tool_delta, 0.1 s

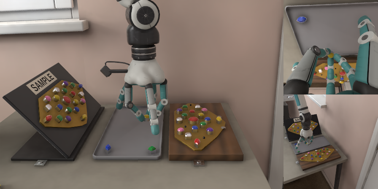R -3 295 723, -1 100 0, 88 1 48, 13, tips 0 -14 146, 97 -31 141, 9 12 146, -9 12 146, -99 -32 141. Base. Camera 1100, -2 31 95, 100 5 0

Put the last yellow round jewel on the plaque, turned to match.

R484538500499500483487t500506497i493502503m496495497r504495497l501501500 B500500500
